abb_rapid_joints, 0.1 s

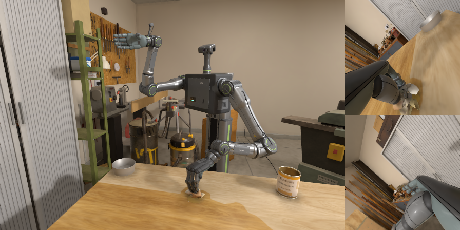R joints 86 0 103 -1 -101 98, 710 59 842, 59 79 -17, 80 -60 2, 114, tips 18 -13 147, 25 124 148, 5 125 149, -15 125 145, -33 123 122. L joints -4 40 113 31 -53 -2, 560 472 96, 28 14 -95, -94 25 -24, 0, tips 18 -47 149, 25 -64 151, 5 -61 149, -15 -57 145, -33 -60 130. Torso joints 695. Camera 1068 1073 645, -53 -82 -22, -84 54 0
T_ROB_R: MoveAbsJ [86.3,-0.5,102.7,-0.7,-101.0,98.3], vmax, fine, tool0;
T_ROB_R: g_MoveTo 114.2;
T_ROB_R: Set_thumb [17.8,-12.6,147.0];
T_ROB_R: Set_index [25.1,124.1,148.4];
T_ROB_R: Set_middle [4.7,124.6,149.1];
T_ROB_R: Set_ring [-14.9,125.1,144.7];
T_ROB_R: Set_little [-33.4,122.9,122.4];
T_ROB_L: MoveAbsJ [-3.7,39.9,112.5,30.8,-52.5,-2.0], vmax, fine, tool0;
T_ROB_L: g_MoveTo 0.0;
T_ROB_L: Set_thumb [17.7,-47.1,148.8];
T_ROB_L: Set_index [25.0,-63.6,150.5];
T_ROB_L: Set_middle [4.9,-60.5,149.3];
T_ROB_L: Set_ring [-14.7,-57.0,145.0];
T_ROB_L: Set_little [-32.6,-59.7,129.8];
Set_torso [694.7];

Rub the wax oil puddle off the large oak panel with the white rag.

T_ROB_R: MoveAbsJ [86.4,-0.6,102.8,-0.8,-101.1,98.3], vmax, fine, tool0;
T_ROB_L: MoveAbsJ [-1.4,42.5,107.3,35.1,-49.8,-4.2], vmax, fine, tool0;
T_ROB_L: g_MoveTo 0.1;
T_ROB_L: Set_thumb [23.8,-90.7,125.5];
T_ROB_L: Set_index [22.6,-35.6,137.3];
T_ROB_L: Set_middle [5.8,-48.6,142.8];
T_ROB_L: Set_ring [-14.7,-56.9,145.0];
T_ROB_L: Set_little [-32.7,-59.9,129.8];
